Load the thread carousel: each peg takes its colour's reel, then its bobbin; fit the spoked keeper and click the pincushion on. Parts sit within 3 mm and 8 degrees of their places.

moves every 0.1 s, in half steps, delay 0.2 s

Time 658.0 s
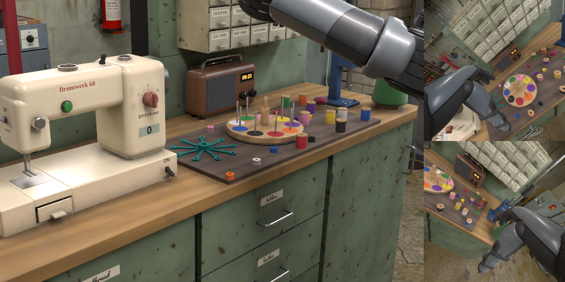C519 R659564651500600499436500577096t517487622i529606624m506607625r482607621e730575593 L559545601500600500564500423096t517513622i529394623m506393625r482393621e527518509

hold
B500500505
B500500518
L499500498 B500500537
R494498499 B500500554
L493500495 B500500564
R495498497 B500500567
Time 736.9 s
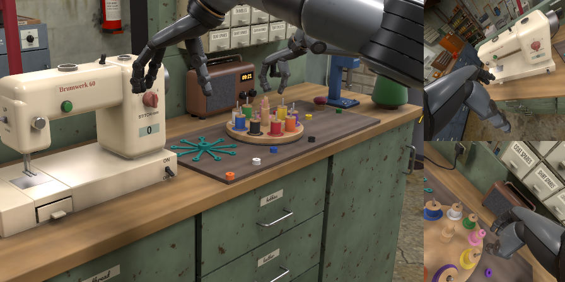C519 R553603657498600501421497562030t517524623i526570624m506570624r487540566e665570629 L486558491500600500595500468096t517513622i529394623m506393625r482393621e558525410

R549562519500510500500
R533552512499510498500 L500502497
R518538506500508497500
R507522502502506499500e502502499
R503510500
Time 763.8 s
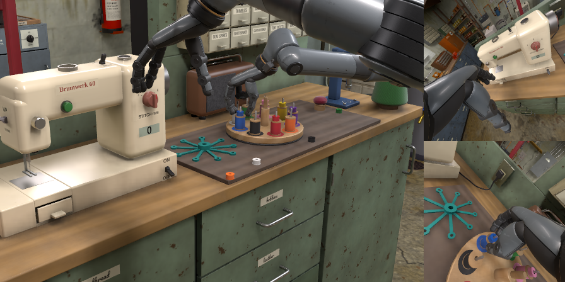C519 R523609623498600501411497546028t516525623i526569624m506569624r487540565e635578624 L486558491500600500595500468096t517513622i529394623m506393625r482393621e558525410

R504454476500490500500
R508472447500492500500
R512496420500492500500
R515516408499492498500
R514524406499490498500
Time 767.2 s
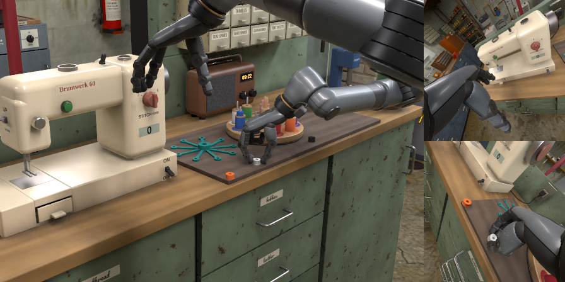C519 R531625572497600500403497523013t517532623i525562624m506562624r487540564e633590616 L486558491500600500595500468096t517513622i529394623m506393625r482393621e558524409

R498500501500502500500t501510497r500500497
R500484503r500500497
R500462510500504500500r500500497
R497442534500506500500
R491434559500508500500e499462524
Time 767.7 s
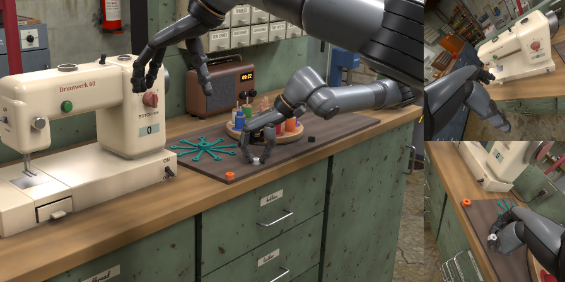C519 R531623573497600500403498524012t517533623i525561624m506561624r487540560e632589617 L486558491500600500595500468096t517513622i529394623m506393625r482393621e558524409

R488438580500508500500r500501499
R488448593502508499500
R486458597502506499500
R486464599500508500500r500501499
R485470602500508500500
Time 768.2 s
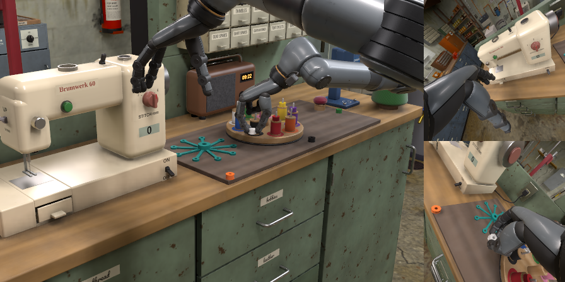C519 R528608592498600500405498531012t517533623i525561624m506561624r487541558e634580623 L486558491500600500595500468096t517513622i529394623m506393625r482393621e558525409

R485474602501508502500
R487480604501508502500
R485484602500508500500
R484490598500508500500
R487498591501508502500e494482505
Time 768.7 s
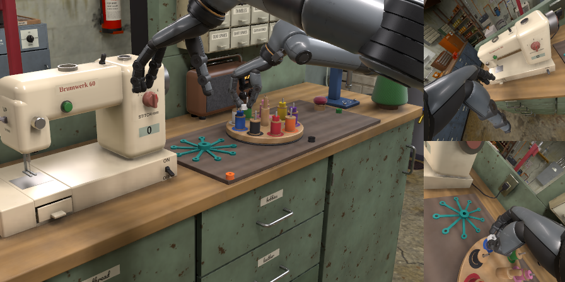C519 R524601620498600500408498538012t517533623i525561624m506561624r487542557e635574626 L486558491500600500595500468096t517513622i529394623m506393625r482393621e558525410

R492510563501506502500
R496514537501506502500
R499512514
hold
hold
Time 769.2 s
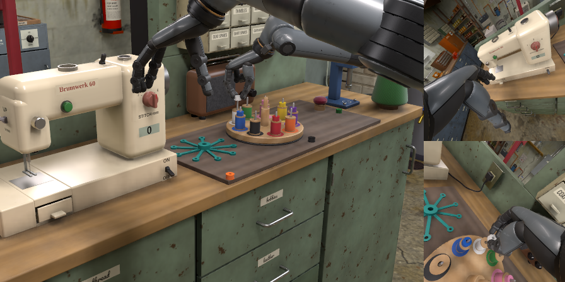C519 R521602638498600500410498543012t517533623i525561624m506561624r487542557e634572626 L486558492500600500595500468096t517513622i529394623m506393625r482393621e558525410

hold
hold
R500506503t500510497r500501499
R500512503
R500518500
R500524500
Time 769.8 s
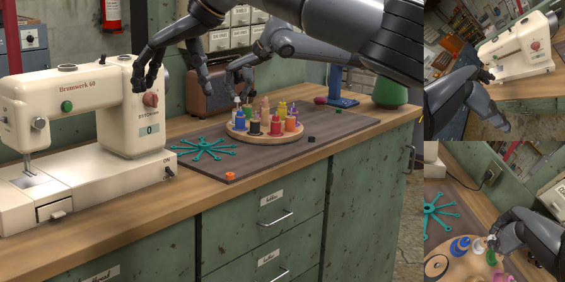C519 R521604638497600501410497544012t516533623i525561624m506561624r486543556e634573626 L486558491500600500595500468096t517513622i529394623m506393625r482393621e558525410

R498524501
R498520501t500508498i500496499m500496498
R500516503t500503500i500499500m500499500
R501512502t500500499i500501500m500501500
Rt500500499i500502500m500502500
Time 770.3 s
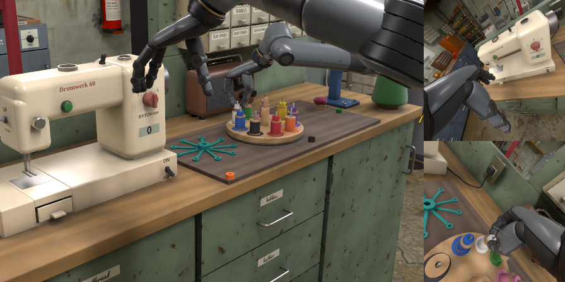C519 R521609638497600501410497544013t516532623i525561624m506561624r486543556e634575625 L486558491500600500595500468096t517513622i529394623m506393625r482393621e558525410

Rt500499500i500503500m500503500
Rt500498500i500503500m500503500
Rt500494500i501506500m500506500r500499502
Rt501494500m500506500r500499505
Ri500504501r500499506
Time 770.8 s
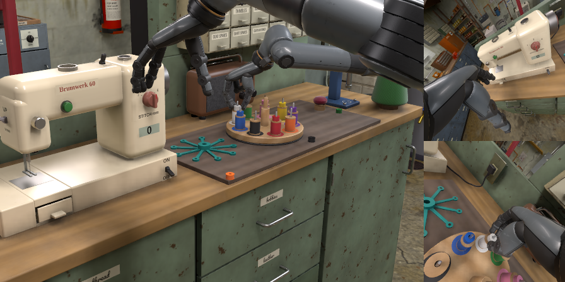C519 R521610638497600501410497544021t516529623i525566624m506566624r486542556e635575625 L486558492500600500595500468096t517513622i529394623m506393625r482393621e558525410

R499498498r500499505
R497498497r500499505
Rt500499501r500499504
hold
hold
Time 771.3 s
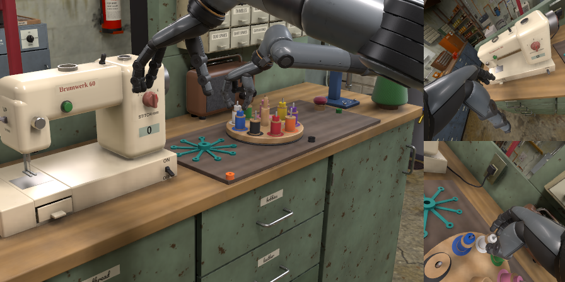C519 R521609637497600501410497544029t517524623i526570625m506570624r487540565e634575625 L486558491500600500595500468096t517513622i529394623m506393625r482393621e558525410

Rr500500501
R502490499500498500500
R500474497500496500500
R498462478500494500500
R495460447500492500500
R493468418500490500500
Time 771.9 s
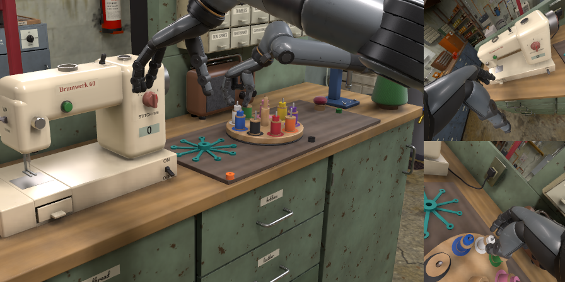C519 R521605636497600501409497541030t517524624i526570625m506570624r487540567e634574625 L486558492500600500595500468096t517513622i529394623m506393625r482393621e558525410

R490484402500490500500
R489502395499490498500
R489512395499490498500e477510488
R492518395500490500500
R492518398500490500500
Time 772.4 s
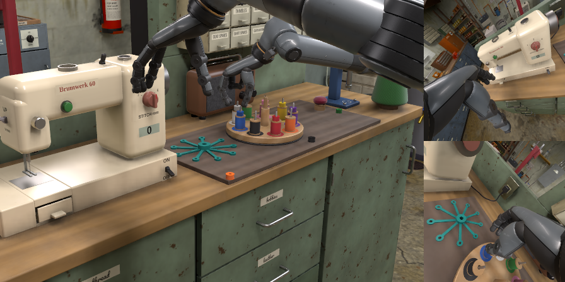C519 R519602610498600500405498533030t517524624i526570625m506570624r487540567e629575623 L486558491500600500595500468096t517513622i529394623m506393625r482393621e558525410

R492522398500490500500
R492524398500490500500
R492526398500490500500
R492528398500490500500
R492530398499490498500
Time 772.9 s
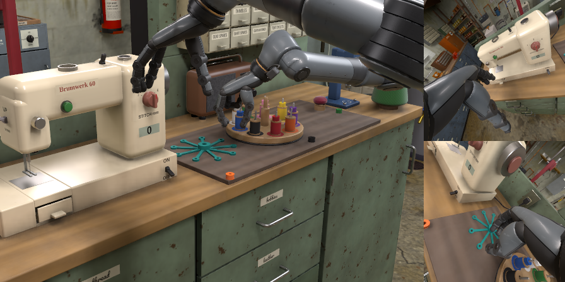C519 R517608582497600501403497524030t517524624i526570625m506570624r487540567e621581617 L486558491500600500595500468096t517513622i529394623m506393625r482393621e558525410

R492532398497490500500e464514465
R491534404498490501500
R492534411500490500500
R495530427500492500500
R496524451500494500500
